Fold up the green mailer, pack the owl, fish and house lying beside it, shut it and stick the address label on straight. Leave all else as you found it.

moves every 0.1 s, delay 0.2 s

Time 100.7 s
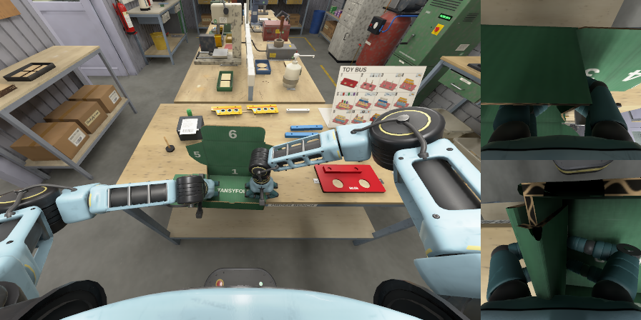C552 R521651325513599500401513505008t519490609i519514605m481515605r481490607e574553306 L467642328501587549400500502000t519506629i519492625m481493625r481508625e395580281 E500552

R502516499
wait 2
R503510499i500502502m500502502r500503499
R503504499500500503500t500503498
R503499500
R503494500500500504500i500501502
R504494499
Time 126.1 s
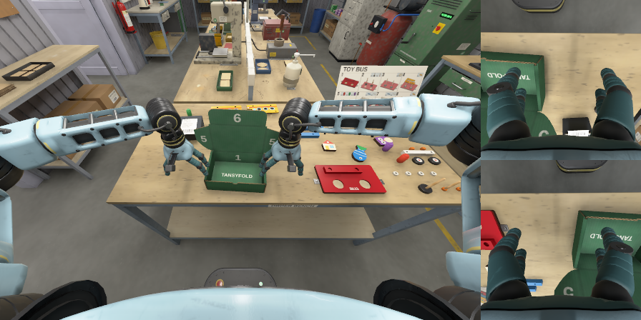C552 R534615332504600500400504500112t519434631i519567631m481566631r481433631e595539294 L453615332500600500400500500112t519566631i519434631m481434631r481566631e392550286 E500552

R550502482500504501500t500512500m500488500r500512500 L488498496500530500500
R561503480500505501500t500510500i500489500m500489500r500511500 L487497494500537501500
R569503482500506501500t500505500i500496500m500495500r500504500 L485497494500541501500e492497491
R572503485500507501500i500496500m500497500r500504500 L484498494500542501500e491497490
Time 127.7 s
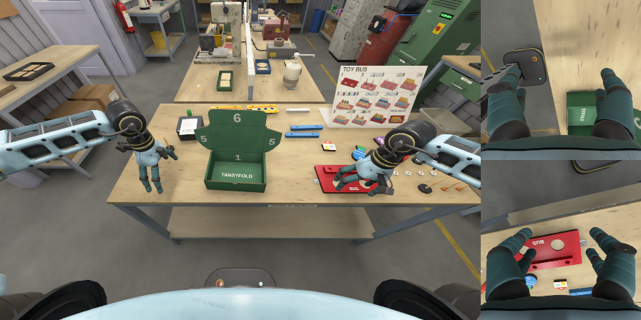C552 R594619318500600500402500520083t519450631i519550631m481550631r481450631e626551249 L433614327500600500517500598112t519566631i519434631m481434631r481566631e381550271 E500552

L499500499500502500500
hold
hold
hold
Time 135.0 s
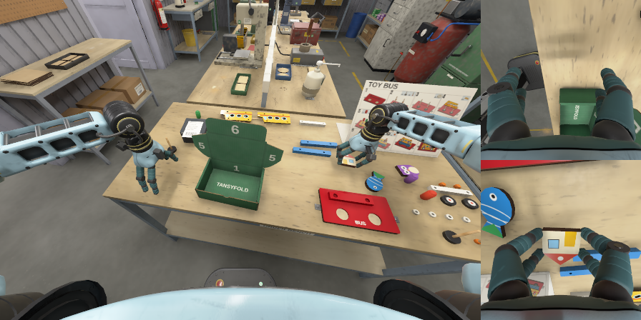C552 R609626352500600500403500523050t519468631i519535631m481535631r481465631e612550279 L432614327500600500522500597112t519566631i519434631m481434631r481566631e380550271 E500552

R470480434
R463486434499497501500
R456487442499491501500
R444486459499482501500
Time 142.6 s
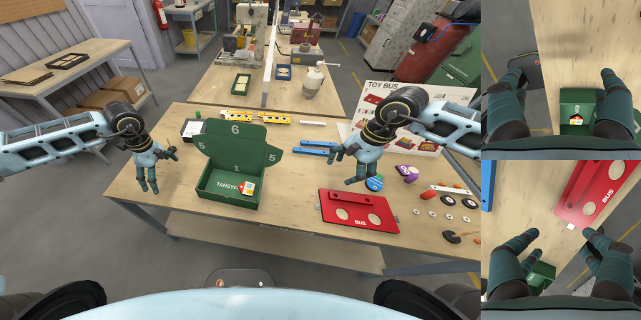C552 R586603324499600500538500408062t519461631i519539631m481539631r481461631e624547257 L432614327500600500522500597112t519566631i519434631m481434631r481566631e380550271 E500552

R577517518500488499500
R576521522500489499500
R575523524501490498500e494498518
R573524524501490498500e491495527
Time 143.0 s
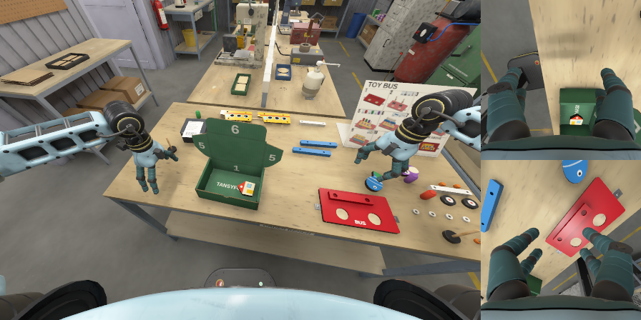C552 R613608330498600499552500414062t519461631i519539631m481539631r481461631e625549255 L432614327500600500522500597112t519566631i519434631m481434631r481566631e380550271 E500552

R571522523501490498500e488498534
R562518520501491498500e485501535
R548514515501494498500
R530509510501496498500
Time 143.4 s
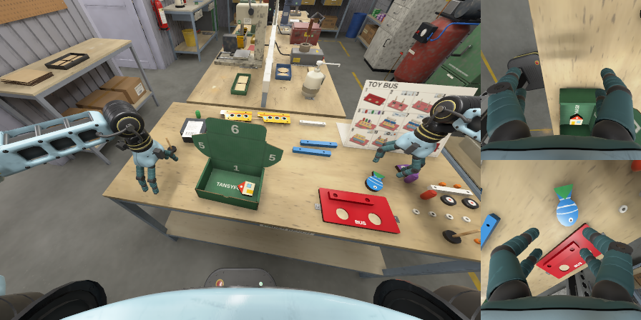C552 R637616338498600499562500421062t519461631i519539631m481539631r481461631e621548265 L432614327500600500522500597112t519566631i519434631m481434631r481566631e380550271 E500552

R515504504
hold
hold
hold
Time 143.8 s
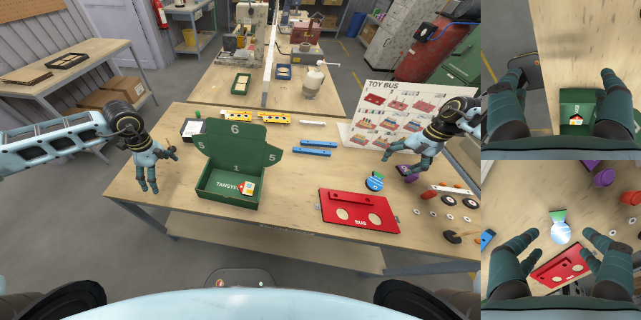C552 R645618341499600499564500423062t519461631i519539631m481539631r481461631e618549271 L432613327500600500522500597112t519566631i519434631m481434631r481566631e380550271 E500552

hold
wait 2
R498499499
hold
hold
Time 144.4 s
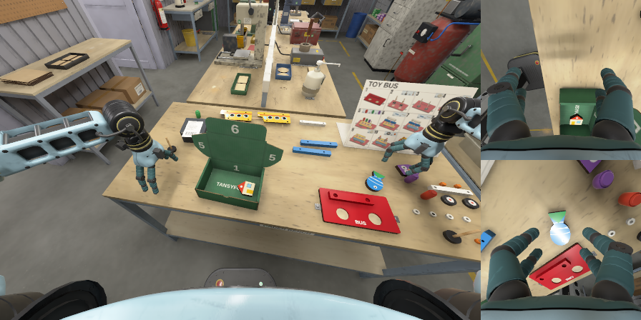C552 R645618341500600500564500423062t519461631i519539631m481539631r481461631e618549270 L432613327500600500522500597112t519566631i519434631m481434631r481566631e380550271 E500552

hold
R491513493500496500500t500494500i500506500m500506500r500494500
R483528488500492500500
R478544484500489500500
R480551485501490500500
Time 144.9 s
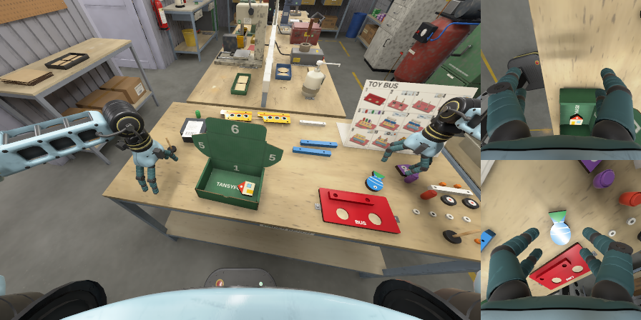C552 R643621340500600500566500425067t519458631i519542631m481542631r481459631e619550268 L432613327500600500522500597112t519566631i519434631m481434631r481566631e380550271 E500552

R486550489501493500500
R492543494
R497530497
R499518498
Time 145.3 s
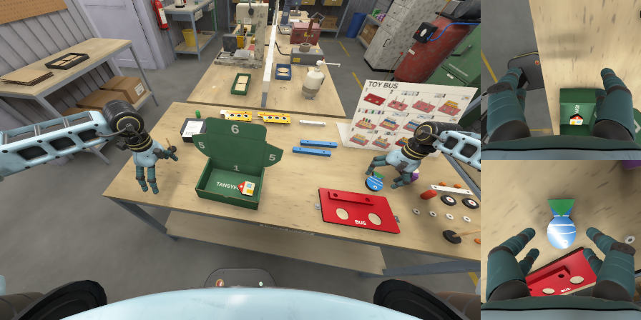C552 R637638336500600500574500433073t519455631i519545631m481545631r481455631e620555267 L432613327500600500522500597112t519566631i519434631m481434631r481566631e380550271 E500552

R499508498
hold
hold
hold
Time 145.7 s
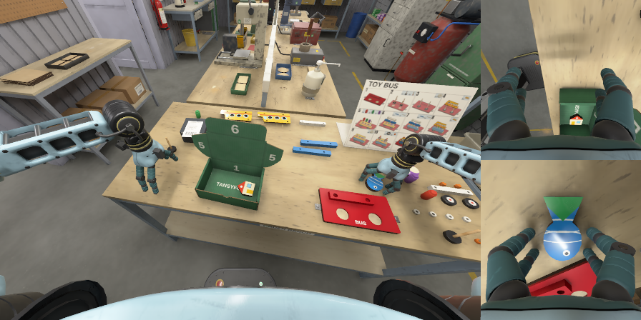C552 R637644336500600500574500433073t519455631i519545631m481545631r481455631e619556268 L432613327500600500522500597112t519566631i519434631m481434631r481566631e380550271 E500552

Rt500506500i500495500m500494500r500505500
R500499499t500512500i500488500m500488500r500512500
Rt500512500
Rt500512500i500488500m500488500r500512500
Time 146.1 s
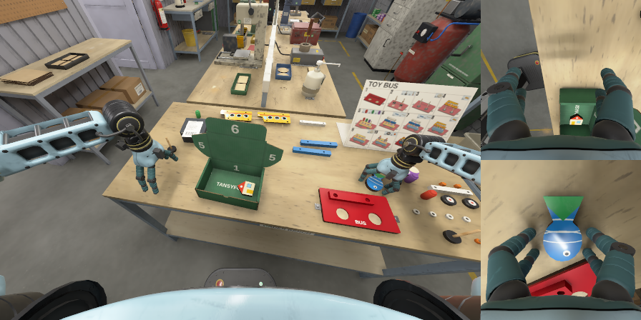C552 R637645336500600500574500433064t519461631i519541631m481540631r481459631e619556268 L432613327500600500522500597112t519566631i519434631m481434631r481566631e380550271 E500552

Rt500510500i500488500m500488500r500512500
Rt500503499i500495499m500495499r500505499
Rt500507498i500488497m500488497r500510497
Rt500512497i500480495m500480495r500518495
hold
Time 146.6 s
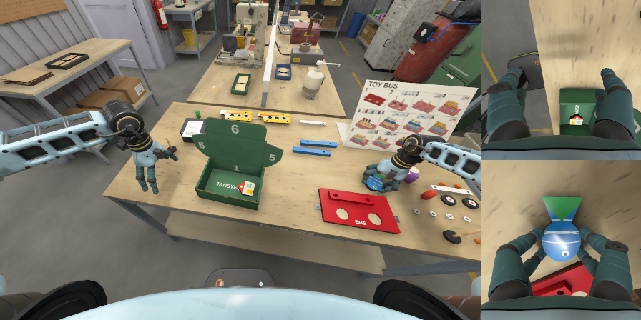C552 R637645336500600500574500433049t519468631i519533632m481533632r481469631e619556268 L432613327500600500522500597112t519566631i519434631m481434631r481566631e380550271 E500552

hold
R499482499
R499464499
R497445499
R492437497500501500500
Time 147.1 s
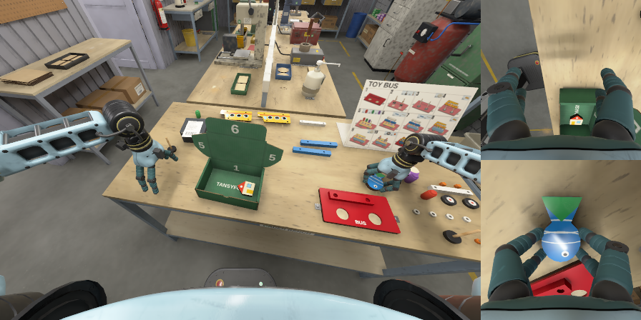C552 R637640336500600500574500433047t519469631i519532631m481531631r481469631e620555266 L432613327500600500522500597112t519566631i519434631m481434631r481566631e380550271 E500552

R479441495499504500500
R464452492499507500500
R446467489499510501500e504492484
R434478486500512501500e504495487
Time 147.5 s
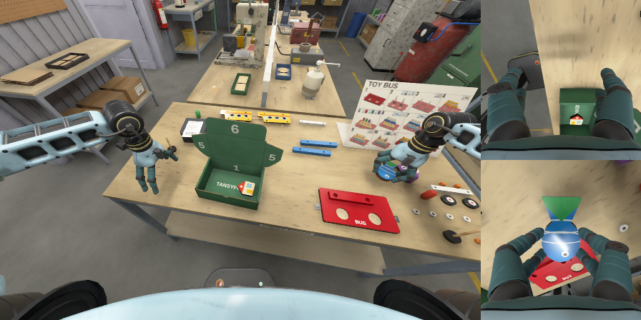C552 R631620335501600500571500430047t519469631i519532631m481531631r481469631e623550260 L432613327500600500522500597112t519566631i519434631m481434631r481566631e380550271 E500552

R426485484500514501500e502496493
R423488483499514500500
R422489483499515501500
R422489483499514501500
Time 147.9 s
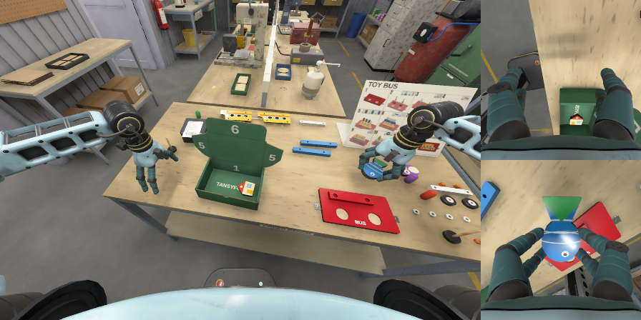C552 R611614331501600501562500421047t519469631i519532631m481531631r481469631e624549255 L432614327500600500522500597112t519566631i519434631m481434631r481566631e380550271 E500552

R422489483499515501500
R421489483499514501500e490488526
R421490483500515501500e486485532
R422491484500515501500e481482537
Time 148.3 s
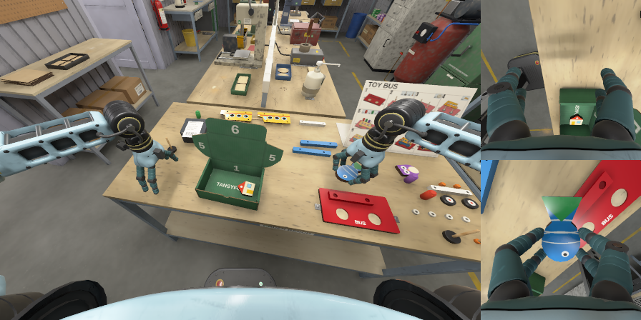C552 R584611325501600500547500412047t519469631i519532631m481531631r481469631e623548259 L432614327500600500522500597112t519566631i519434631m481434631r481566631e380550271 E500552

R422494488500515501500
R422498494499514502500
R421502500499514502500
R420505504499515502500
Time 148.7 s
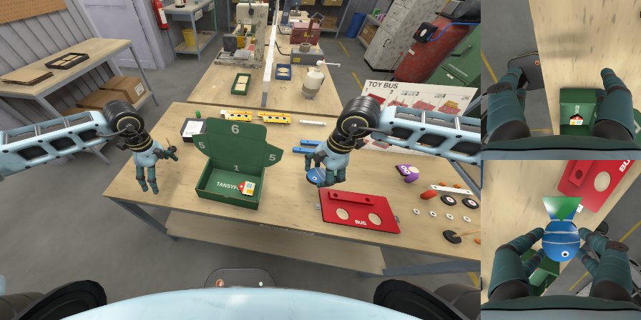C552 R558607321502600501531500405047t519469631i519532631m481531631r481469631e617542271 L432613327500600500522500597112t519566631i519434631m481434631r481566631e381550271 E500552

R420507505500515501500
R420508506500515501500
R420508506500515501500e434499540
R420508506501515502500e429502534
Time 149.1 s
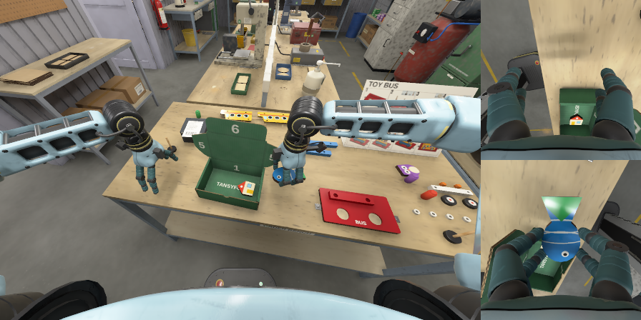C552 R531609323501600500513500401047t519469631i519532631m481531631r481469631e601538289 L432613327500600500522500597112t519566631i519434631m481434631r481566631e381550271 E500552

R421508507501515502500e427505527
R421509506501515501500e426510520
R424508506501514501500e426512513
R429508505501513501500e430513506
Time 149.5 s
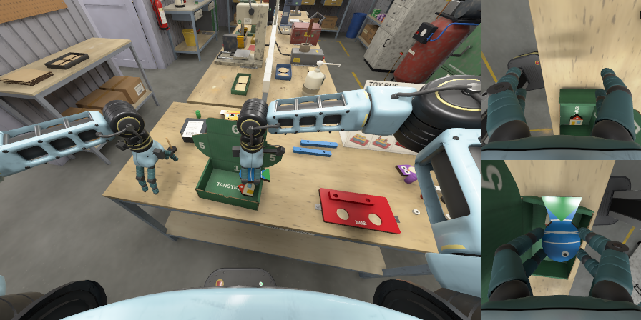C552 R500612326501600500493500400047t519469631i519532631m481531631r481469631e571539304 L432614327500600500522500597112t519566631i519434631m481434631r481566631e381550271 E500552

R443506504501511502500e444512501
R459504502501508502500e460509498
R478502500
hold
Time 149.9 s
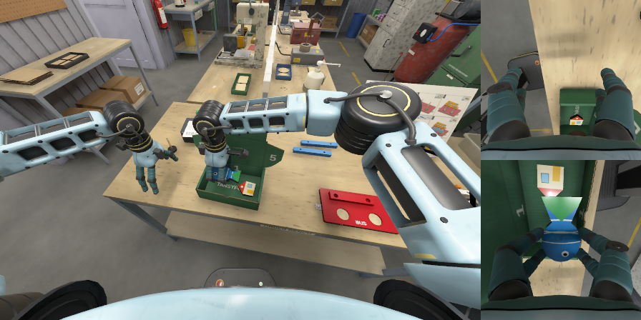C552 R480615328501600500480500402047t519469631i519532631m481531631r481469631e551543305 L432614327500600500522500597112t519566631i519434631m481434631r481566631e381550271 E500552

hold
hold
hold
hold
